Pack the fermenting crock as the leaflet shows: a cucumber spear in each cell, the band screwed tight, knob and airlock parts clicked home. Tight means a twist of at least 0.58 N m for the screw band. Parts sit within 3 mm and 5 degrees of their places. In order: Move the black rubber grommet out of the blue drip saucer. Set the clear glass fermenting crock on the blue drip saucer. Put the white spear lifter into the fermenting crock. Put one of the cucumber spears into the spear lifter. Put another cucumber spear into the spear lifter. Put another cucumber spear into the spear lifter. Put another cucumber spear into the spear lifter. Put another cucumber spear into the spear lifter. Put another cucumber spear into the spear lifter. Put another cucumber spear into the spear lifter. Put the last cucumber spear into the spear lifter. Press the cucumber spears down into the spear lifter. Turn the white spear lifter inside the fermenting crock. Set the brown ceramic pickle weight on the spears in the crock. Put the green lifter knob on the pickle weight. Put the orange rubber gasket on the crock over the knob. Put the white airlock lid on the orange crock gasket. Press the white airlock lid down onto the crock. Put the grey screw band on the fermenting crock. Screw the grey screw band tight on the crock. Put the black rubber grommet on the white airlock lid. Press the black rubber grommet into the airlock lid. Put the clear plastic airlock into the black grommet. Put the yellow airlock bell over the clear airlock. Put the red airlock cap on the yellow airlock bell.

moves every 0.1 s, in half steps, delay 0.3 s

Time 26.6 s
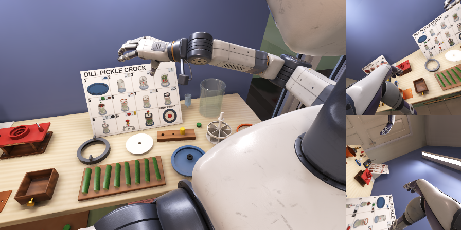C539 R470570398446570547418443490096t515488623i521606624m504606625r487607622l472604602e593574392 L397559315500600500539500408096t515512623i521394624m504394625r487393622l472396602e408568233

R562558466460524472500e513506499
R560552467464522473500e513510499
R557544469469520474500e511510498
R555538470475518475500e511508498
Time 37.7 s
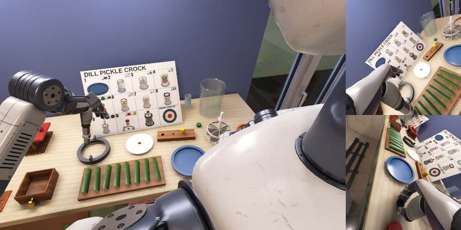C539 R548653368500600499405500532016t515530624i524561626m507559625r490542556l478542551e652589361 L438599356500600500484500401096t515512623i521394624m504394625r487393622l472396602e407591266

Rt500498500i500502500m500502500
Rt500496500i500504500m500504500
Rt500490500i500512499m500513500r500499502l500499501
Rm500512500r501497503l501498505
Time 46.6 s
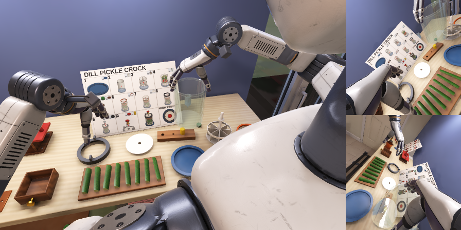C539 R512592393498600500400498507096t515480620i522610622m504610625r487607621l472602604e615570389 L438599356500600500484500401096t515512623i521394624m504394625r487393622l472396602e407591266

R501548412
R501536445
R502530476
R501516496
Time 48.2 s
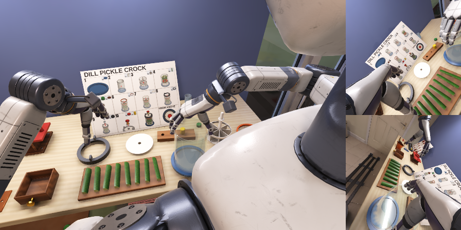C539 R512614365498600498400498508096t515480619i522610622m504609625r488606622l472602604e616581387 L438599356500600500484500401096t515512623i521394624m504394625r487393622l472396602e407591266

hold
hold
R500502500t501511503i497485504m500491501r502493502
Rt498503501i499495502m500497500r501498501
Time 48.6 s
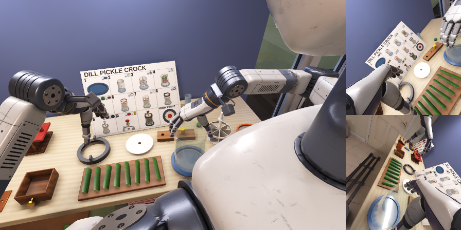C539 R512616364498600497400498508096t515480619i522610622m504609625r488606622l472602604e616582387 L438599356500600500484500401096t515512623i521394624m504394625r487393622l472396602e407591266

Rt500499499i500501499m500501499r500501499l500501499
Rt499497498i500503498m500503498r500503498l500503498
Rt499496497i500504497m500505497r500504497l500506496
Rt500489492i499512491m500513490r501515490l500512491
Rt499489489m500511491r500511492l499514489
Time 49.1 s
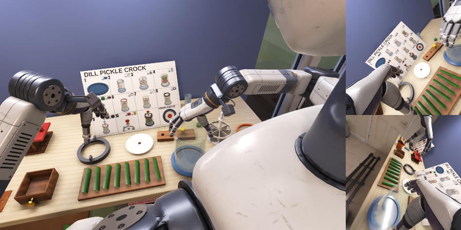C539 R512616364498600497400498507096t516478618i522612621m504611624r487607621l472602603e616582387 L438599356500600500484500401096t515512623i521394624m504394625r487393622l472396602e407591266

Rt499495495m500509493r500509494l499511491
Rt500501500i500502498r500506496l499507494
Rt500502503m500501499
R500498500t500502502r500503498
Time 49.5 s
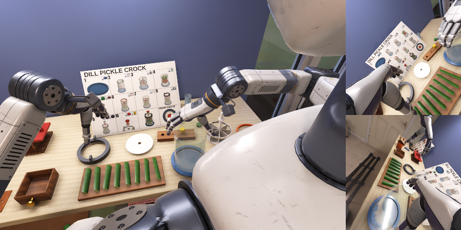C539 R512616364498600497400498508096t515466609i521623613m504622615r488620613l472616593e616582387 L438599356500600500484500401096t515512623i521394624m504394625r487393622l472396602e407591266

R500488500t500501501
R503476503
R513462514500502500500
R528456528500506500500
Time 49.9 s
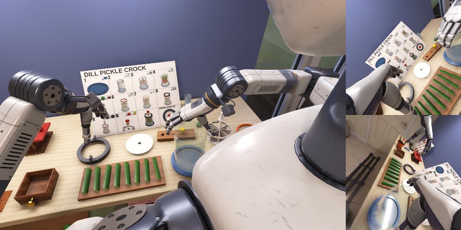C539 R512616364498600497400498508096t515469612i521623612m504624613r488625610l471620589e616582387 L438599356500600500484500401096t515512623i521394624m504394625r487393622l472396602e407591266

R553470552500512498500
R575492574500516498500
R586506587500518498500e599486456
R589510590502518499500e590482452
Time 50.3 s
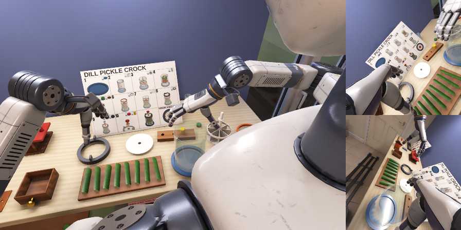C539 R515609368498600498401498510096t515469612i521623612m504624613r488625610l471620589e618578387 L438599356500600500484500401096t515512623i521394624m504394625r487393622l472396602e407591266

R588510587502518499500
R586510585502518499500
R576510576502516499500
R564512565500514498500
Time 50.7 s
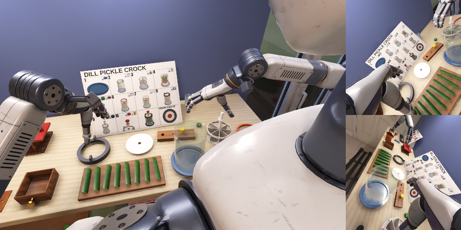C539 R532610385499600499402499522096t515469612i521623612m504624613r488625610l471620589e636575379 L438599356500600500484500401096t515512623i521394624m504394625r487393622l472396602e407591266

R538518540500508498500
R516522518
R501518502
hold
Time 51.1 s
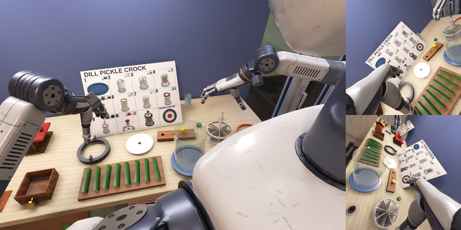C539 R547612399499600499405500532096t515469612i521623612m504624613r488625610l471620589e648574370 L438599356500600500484500401096t515512623i521394624m504394625r487393622l472396602e407591266

hold
hold
Ri500499501
Rt500504503i501496505m501497502r499491504l500499501
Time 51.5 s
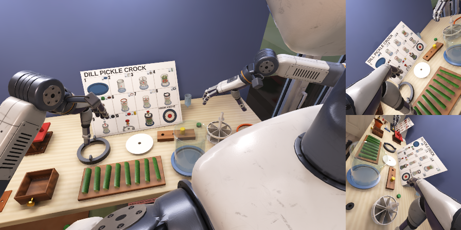C539 R547615400500600500405500533096t515469612i521623612m504624613r488625610l471620589e649575369 L438599356500600500484500401096t515512623i521394624m504394625r487393622l472396602e407591266

Rt502509507i502490509m501492507r499459506l501479514
Rt501515509i502485510m502486510r501424482l505443513
Rt500515508i502488507m502485509r503429459l508424485
Rt501510505i501491505r502459453l506442458
hold
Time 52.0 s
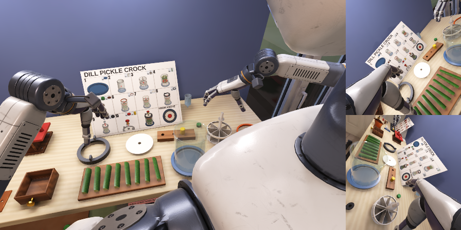C539 R547615400500600500405500533096t516475617i522618618m505620618r487598616l472608599e649575369 L438599356500600500484500401096t515512623i521394624m504394625r487393622l472396602e407591266

Rt499502501l501497479
hold
R500504500t498512502i500489501m500487501r500500498l501500497
R500512500t499511501i500488500
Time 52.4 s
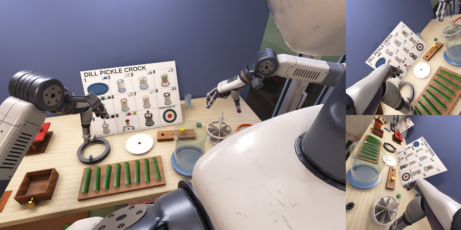C539 R547615400500600500405500533096t517487623i524605624m507607625r490540568l478538564e649575369 L438599356500600500484500401096t515512623i521394624m504394625r487393622l472396602e407591266

R500526500t500514501i500489500m500487500l500500499
R500538500t500510500i500490500m500489500
R500540500t500511500i500488500m500488500
R500534500t500511500i500488500m500488500
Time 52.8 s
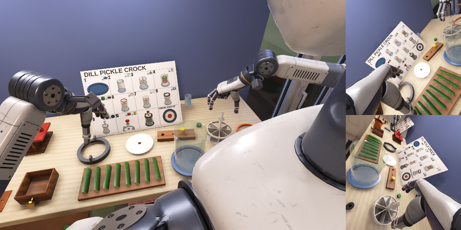C539 R547616400500600500405500533081t515498625i523593626m506595626r490540566l479539560e649575369 L438599356500600500484500401096t515512623i521394624m504394625r487393622l472396602e407591266

R500522500t500510500i500489500m500488500
Rt500510500i500488500m500488500
Rt500509500i500488500m500488500
Rt500509500i500494500m500494500
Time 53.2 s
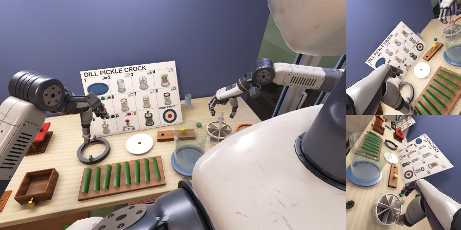C539 R547624400500600500405500533054t515511625i524580625m506581625r490540566l478539560e649577369 L438599356500600500484500401096t515512623i521394624m504394625r487393622l472396602e407591266

Rt500509500i500496500m500495500
Rt501506499i500495499m500495499
Rt500502500i500497500m500497500
Rt500505500i500495500m500495500
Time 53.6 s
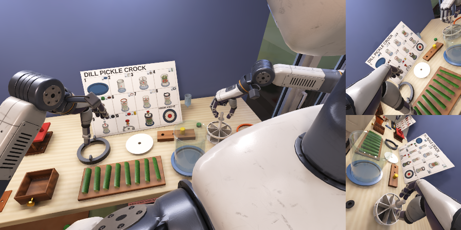C539 R547624400500600500405500533031t515522625i524568626m506569626r490540566l478539560e649577369 L438599356500600500484500401096t515512623i521394624m504394625r487393622l472396602e407591266

Ri500496500m500495500
Rt500505500i500495500m500495500
Rt500506500i500495500m500495500
Rt500505500i500495500m500495500
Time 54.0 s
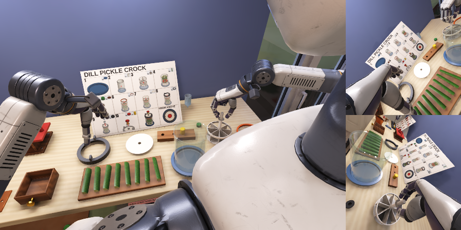C539 R547624400500600500405500533021t515528625i524563626m506564625r490540566l478539560e649577369 L438599356500600500484500401096t515512623i521394624m504394625r487393622l472396602e407591266

Rt500505500i500495500m500495500
Rt500506500i500495500m500495500
Rt500501500m500494500
R500492500t500506498i499497499m500497499r500500499l500500499
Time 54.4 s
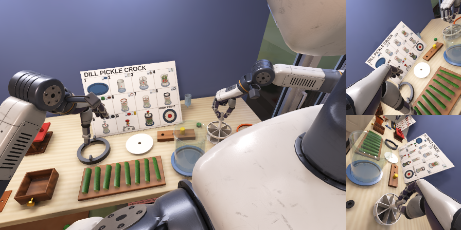C539 R547624400500600500405500533008t515535625i524557626m506557625r490540566l478539560e649577369 L438599356500600500484500401096t515512623i521394624m504394625r487393622l472396602e407591266

R500482500t501510496i499496498m499497497r500500497l501500497
R497460497t501509497i499498499m499499498
R492440492500498500500t500507498r500500497l501501497
R485414484501494502500i499497498m500497498r500500497l501501497
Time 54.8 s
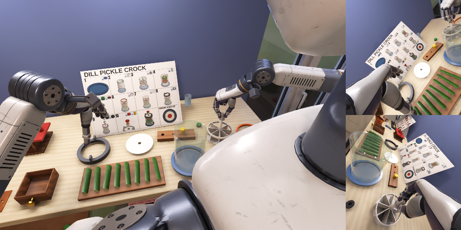C539 R547623400500600500405500533005t515535625i524555626m507555626r490540565l478539559e649577369 L438599356500600500484500401096t515512623i521394624m504394625r487393622l472396602e407591266

R480394481501492502500t500507498i499495498e483468519
R477380478500492502500t501508497r500500497l500500498e480462524
R475378477500492502500r500501497l500500498
R468382470500490502500l500500498
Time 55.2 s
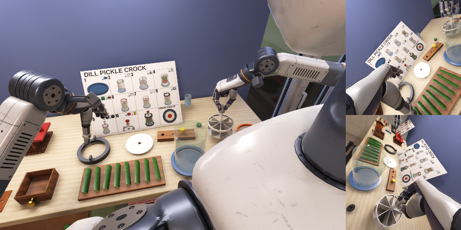C539 R545610398499600501405499530004t515537624i524556625m506555625r490540561l479540555e648575370 L438599356500600500484500401096t515512623i521394624m504394625r487393622l472396602e407591266

R459390459500490502500m500496499r500501498l500501498
R444412443500490502500r500501498
R427436429501490502500
R417464420501490502500e422466541
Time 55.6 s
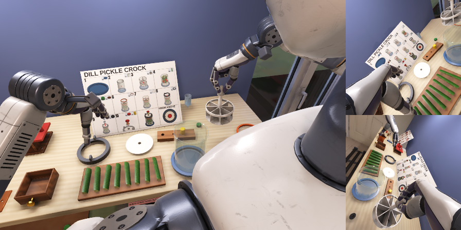C539 R540587393497600501403497525004t515537624i524556625m506556625r490540558l479540553e642568375 L438599356500600500484500401096t515512623i521394624m504394625r487393622l472396602e407591266

R412484415501490502500r500501499l500501499
R417496418500492502500
R425500426500494502500
R450508451500496502500r499502499
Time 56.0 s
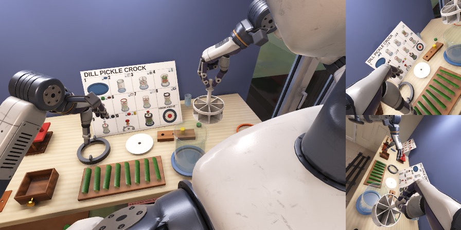C539 R526575379496600501402496518004t515537624i524556625m506555625r490541557l478541552e629561383 L438599356500600500484500401096t515512623i521394624m504394625r487393622l472396602e407591266

R477520476
R497520495
R504510501500500502500
hold
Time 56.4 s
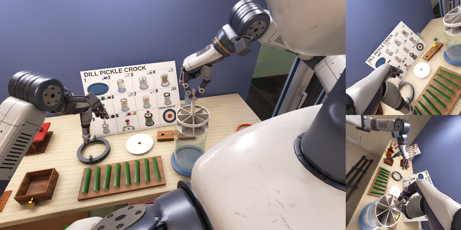C539 R512577366495600501401495514004t515537624i524556625m506555625r490543556l478542551e612558389 L438599356500600500484500401096t515512623i521394624m504394625r487393622l472396602e407591266

hold
hold
R500506500501500502500
R502514500501500504500
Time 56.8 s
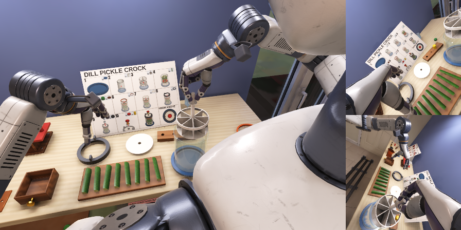C539 R513578366495600501401495514004t515537624i524556625m506555625r489543555l478542551e613559389 L438599356500600500484500401096t515512623i521394624m504394625r487393622l472396602e407591266

R502526499501500504500
R502534500
R500552500
R500568500
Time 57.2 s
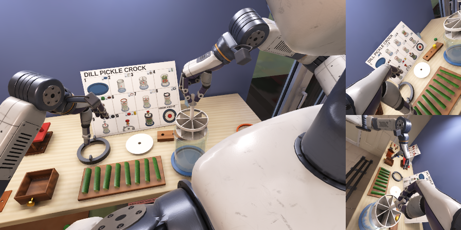C539 R513580366493600502401493514004t515537624i524556625m506555625r489543555l478542551e614560389 L438599356500600500484500401096t515512623i521394624m504394625r487393622l472396602e407591266

R500584500500498500500
R500596500
R500600500e515550491
R500598500500498500500e517548490
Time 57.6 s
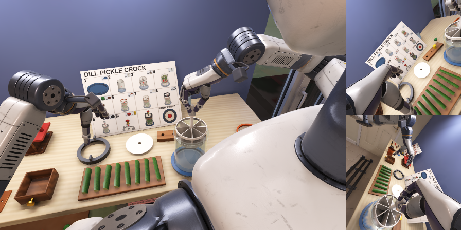C539 R513591366492600502401492514004t515537624i524556625m506555625r489543555l478542551e616566388 L438599356500600500484500401096t515512623i521394624m504394625r487393622l472396602e407591266

R500582498t500507498i499495498e513540491
R500564498
R500544500
R500530500
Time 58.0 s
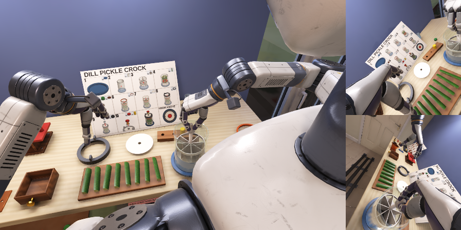C539 R513611366492600501401492512004t515537624i524556625m506555625r489543555l478542551e619576387 L438599356500600500484500401096t515512623i521394624m504394625r487393622l472396602e407591266

R502522500
R500516500
R500510500
hold
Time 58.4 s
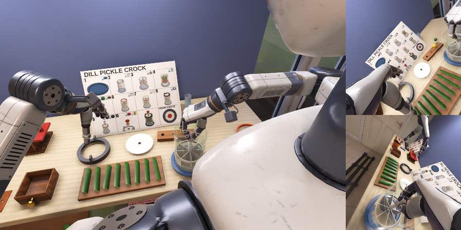C539 R513619366492600501401492512004t515537624i524555625m506555625r489543555l478542551e620581386 L438599356500600500484500401096t515512623i521394624m504394625r487393622l472396602e407591266

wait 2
Rt500504499i499498499m500498499
Rt500499500i500499500m500499500
Rt500498500i500502500m500502500
Rt500496500i500504500m500504500
Rt500492500i500509500m500511500r500499502l500499501
Rt500493500i500509500m500511500r501496504l501497503
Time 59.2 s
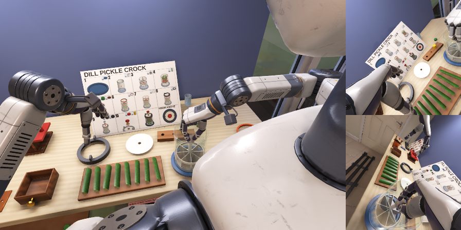C539 R513621366492600502401492512005t515535624i524556625m506555626r489543555l478542551e620583385 L438599356500600500484500401096t515512623i521394624m504394625r487393622l472396602e407591266

Rt500496500i500506500m500506500r500499505l500499504
Ri500502500r500499503l501499503
R500494500r500500506l500501504 L504504499
R500482500l501499504 L513512499500496500500
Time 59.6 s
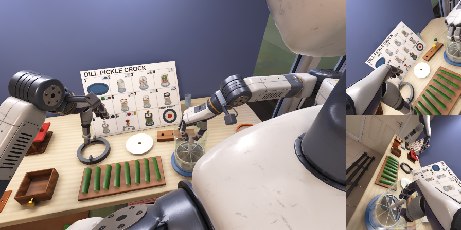C539 R513621366492600501401492512022t515528624i524565625m506566625r490541558l478540553e620583385 L438599356500600500484500401096t515512623i521394624m504394625r487393622l472396602e407591266

R498456500502498500500r500499505l501499504 L529528501500492500500
R497428497502496500500r500500502 L545546501500486500500
R483406492508482500500 L564564499500482500500
R462396480517458498500 L578576501502478500500
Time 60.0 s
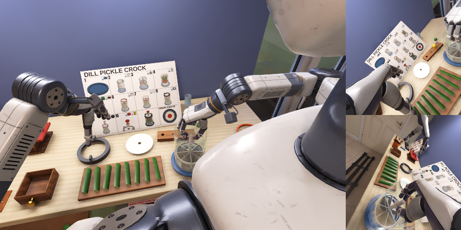C539 R513619366492600501401492512023t515528624i524565625m506566625r490540565l478540558e620582385 L440600356500600500486500401096t515512623i521394624m504394625r487393622l472396602e407592266

R443390472526440496500 L588586501502476499500
R436390468528432495500 L588588501500476498500
R436390466530430495500 L587588499500476498500
R439388464530428497500 L591588500500474500500
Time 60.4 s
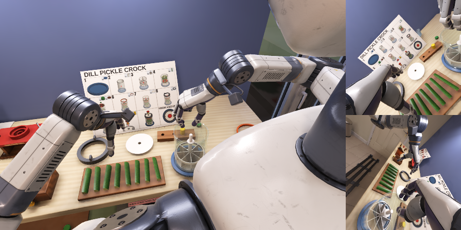C539 R508600364492599508401492493023t515528624i524565625m506566625r490540566l479539559e614573389 L453614356500600500499500400096t515512623i521394624m504394625r487393622l472396602e409598268

R441388465530430497500e396424495 L586582501502476500500
R440388467530430497500 L576574500502478500500
R442396469528434496500 L554560499500484500500
R445408472526440496500 L529544499
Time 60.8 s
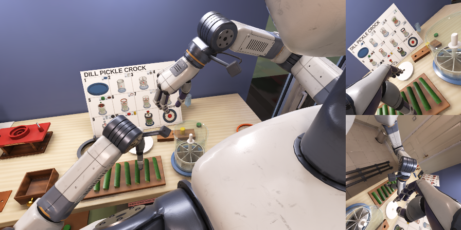C539 R494576357486596525418503442023t515528624i524565625m506566625r490540566l479539559e589556392 L473633356501600500518500402096t515512623i521394624m504394625r487393622l472396602e421616278

R456426477521452497500 L510528500
R471450485515466499500 L502512500500500500500
R485472492508482500500
L502500500
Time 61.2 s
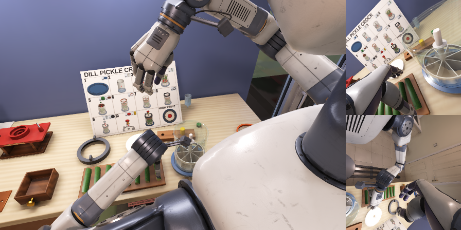C539 R484558352477591533445516418023t515528624i524565625m506566625r490540566l479539559e574546388 L480642356500600500525500403096t515512623i521394624m504394625r487393622l472396602e428623279

R500496502500498500500 L502500500
hold
hold
hold
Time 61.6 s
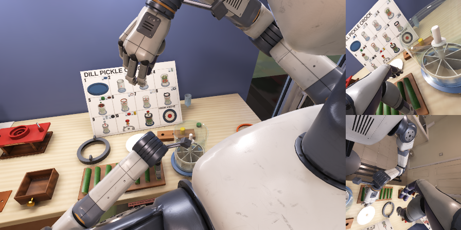C539 R481553350474590535455521413023t515528624i524565625m506566625r490540566l479539559e567541385 L480643356500600500525500403096t515512623i521394624m504394625r487393622l472396602e428623279

Li499500500m500507500r500502500
Li497500500m500533494r500520501l501508504
Li495500500m501556473r501552487l503537506
Li495500500m502551457r502563458l507561486
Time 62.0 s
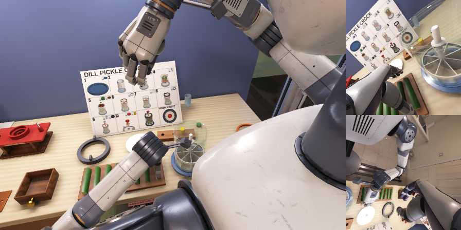C539 R481553351474590535456521413023t515528624i524565625m506566625r490540566l479539559e567541385 L480643356500600500525500403096t515512623i521394624m504394625r487393622l472396602e428623279

Lm502528460r502543447l506555457
Lm501508478r502515460l504527453
Lm501503491r501501486l501504471
Lm500501495r500500498l500499493
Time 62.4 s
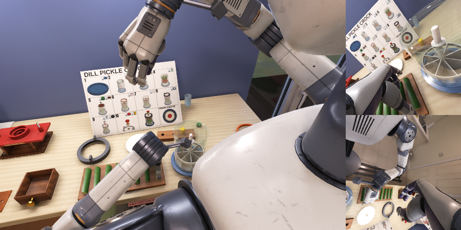C539 R481553351474590535456521413023t515528624i524565625m506566625r490540566l479539559e567541385 L480643356500600500525500403073t515512623i516395624m505453592r489455595l476448600e428623279

Lm500500496r500500497l501499497
Rt500496501i500506502m500496498 Lr500500498
Rt500484503i498519503m499484486 Lr500500498
Rt500470501i496531501m499477466 Lr500500499
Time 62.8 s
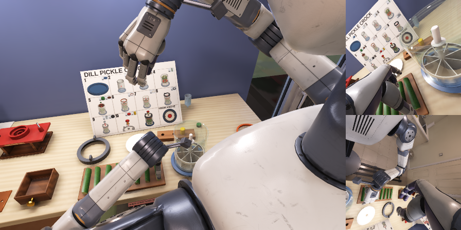C539 R481553351474590535456521413023t515528624i524565625m506566625r490540566l479539559e567541385 L480643356500600500525500403072t515512623i515395624m506457575r490460569l479461561e428623279

Rt500466498i492532497m500482459
Rt500475496i494522495m501493468
Ri495510497
Rm500500494
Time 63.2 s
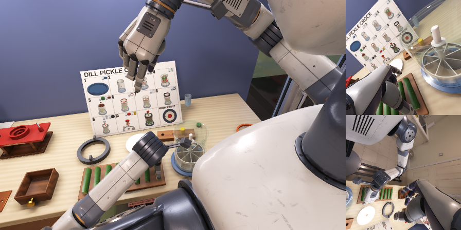C539 R481553351474590535456521413046t515507627i521591628m505545601r490540566l479539559e567541385 L480643356500600500525500403072t515512623i515395624m506456575r490460567l479461559e428623279

Rm500501496
hold
Rm500501498 L500504500
L498514500
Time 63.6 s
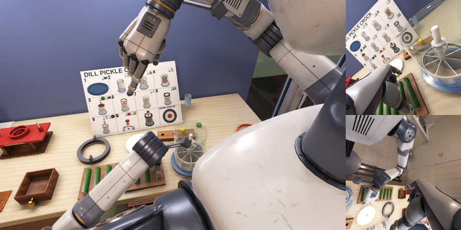C539 R481553351474590535456521413070t515488623i515605624m506542577r490540566l479539559e567541385 L480643356500600500525500403072t515512623i515395624m506456575r490460567l479461559e428623279

L496524499
L499530498
L499530498
L500526500
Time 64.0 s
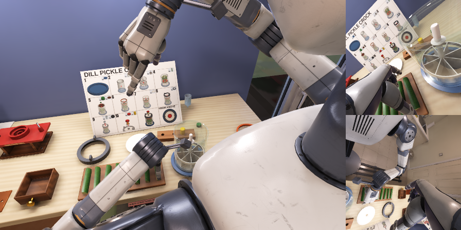C539 R481553351474590535456521413071t515488623i515606624m506543575r490540566l479539559e567541385 L480645356500600500525500403072t515512623i515395624m506456575r490460567l479461559e428623278

L500518500
hold
hold
hold
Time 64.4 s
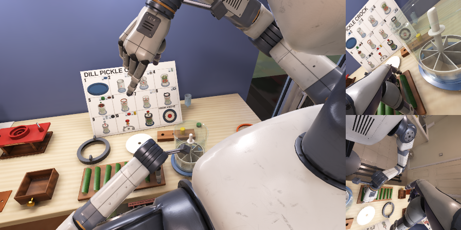C539 R481553351474590535456521413071t515488623i515606624m506543575r490540566l479539559e567541385 L480650356500600500525500403072t515512623i515395624m506456575r490460567l479461559e428624275

Rt500502501i500498501 Lt500499501i500502501
Rt500517502i500482502 Lt500495502i500510502
Rt500516501i500483501
Ri500487500 Lt500499500i500504501
Rt500508499i500490499 Lt500493502i500504502m500500499r500499499
Rt500514500i500487500 Lt500488503i500508502m500500497r500500497l500500497
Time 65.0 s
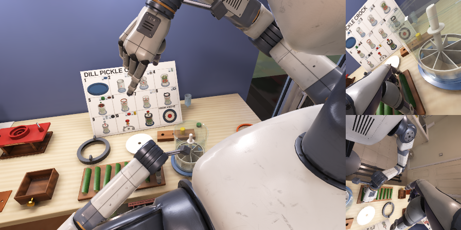C539 R481553351474590535456521413065t515492624i515601625m506543575r490540566l479539559e567541385 L480651356500600500525500403070t515511623i515397625m506456575r490460567l479461559e428625275

Rt500515500i500487500 Lt500486504i500512503
Rt500512500i500488500 Li500513503m500500497r500500497
Rt500509500i500489500 Lt500486503i500515502m500500497r500500497l501500498
Rt500508500i500496500 Lm500500497r500500497l501499498
